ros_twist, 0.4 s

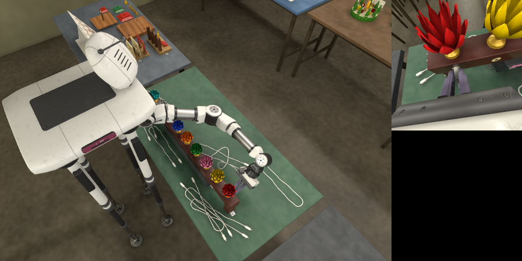R 435 -530 935, -69 2 -73, 3 100 0, 11. Base. Camera -21 -858 2248, 32 47 -82, 81 -58 -2

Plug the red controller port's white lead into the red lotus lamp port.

twist: {linear: {x: 0.024, y: 0.000, z: -0.001}, angular: {x: 0.00, y: 0.00, z: 0.00}}
gripper: {position: 0.000}
cmd_vel: {linear: {x: 0.000, y: 0.000}, angular: {z: -0.002}}
